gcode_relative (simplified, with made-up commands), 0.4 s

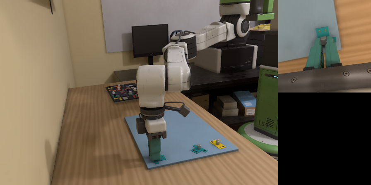R 955 300 27, 0 0 -100, 28 96 0, 11. Base. Camera 1226 793 404, -41 -86 -32, -89 45 -6

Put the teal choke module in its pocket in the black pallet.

G91 G1 X-4.7 Y-14.2 Z30.2 A0.0 B0.0 C1.5 S6.9
